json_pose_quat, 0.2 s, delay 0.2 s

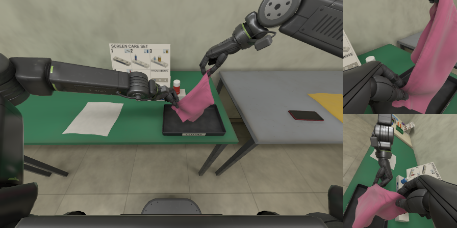R 502 -140 323, 1 1 -100, 41 91 1, 0, tips 13 49 101, 20 58 105, 6 58 104, -8 36 47, -18 35 43. L 497 -26 179, -17 -52 -84, -95 32 0, 0, tips 13 -34 106, 23 -42 105, 2 -41 106, -8 -36 47, -18 -35 43. Base. Head 0 49. Camera 132 -1 535, 66 0 -75, 0 -100 0
{"right": {"position": [0.502, -0.140, 0.323], "rotation": [0.003, 0.212, 0.977, 0.004], "gripper": 0.000, "thumb": [0.013, 0.049, 0.101], "index": [0.020, 0.058, 0.105], "middle": [0.006, 0.058, 0.104], "ring": [-0.008, 0.036, 0.047], "little": [-0.018, 0.035, 0.043]}, "left": {"position": [0.497, -0.026, 0.179], "rotation": [0.230, 0.557, -0.781, 0.166], "gripper": 0.000, "thumb": [0.013, -0.034, 0.106], "index": [0.023, -0.042, 0.105], "middle": [0.002, -0.041, 0.106], "ring": [-0.008, -0.036, 0.047], "little": [-0.018, -0.035, 0.043]}, "base": [0.000, 0.000, 0.000], "head": [0.000, 0.849]}

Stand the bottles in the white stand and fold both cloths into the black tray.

{"right": {"position": [0.502, -0.170, 0.295], "rotation": [0.002, 0.354, 0.935, 0.007], "thumb": [0.014, 0.056, 0.097], "index": [0.019, 0.050, 0.103], "middle": [0.005, 0.053, 0.103], "ring": [-0.009, 0.037, 0.047]}, "left": {"position": [0.498, -0.026, 0.182], "rotation": [0.171, 0.600, -0.769, 0.137], "thumb": [0.015, -0.058, 0.096], "index": [0.017, -0.031, 0.101], "middle": [0.005, -0.031, 0.100], "ring": [-0.009, -0.035, 0.047]}}
